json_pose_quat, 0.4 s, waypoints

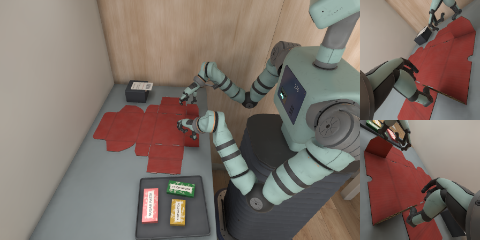R 442 -227 74, 17 11 -98, 80 56 20, 32, tips 16 10 91, 13 72 94, 6 37 63. L 441 -11 74, 16 -11 -98, -80 57 -20, 31, tips 15 -11 91, 13 -71 94, 5 -37 63. Base. Camera 440 638 720, 3 -75 -66, -100 -6 2
{"right": {"position": [0.442, -0.227, 0.074], "rotation": [0.048, 0.459, 0.883, 0.087], "gripper": 0.032, "thumb": [0.016, 0.010, 0.091], "index": [0.013, 0.072, 0.094], "middle": [0.006, 0.037, 0.063]}, "left": {"position": [0.441, -0.011, 0.074], "rotation": [0.047, -0.457, 0.884, -0.088], "gripper": 0.031, "thumb": [0.015, -0.011, 0.091], "index": [0.013, -0.071, 0.094], "middle": [0.005, -0.037, 0.063]}, "base": [0.000, 0.000, 0.000]}

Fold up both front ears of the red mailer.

{"right": {"position": [0.447, -0.185, 0.054], "rotation": [0.052, 0.507, 0.856, 0.087], "gripper": 0.035, "thumb": [0.019, 0.007, 0.093], "index": [0.013, 0.071, 0.094]}, "left": {"position": [0.446, -0.055, 0.054], "rotation": [0.051, -0.507, 0.856, -0.088], "gripper": 0.036, "thumb": [0.018, -0.006, 0.093], "middle": [0.005, -0.037, 0.062]}}
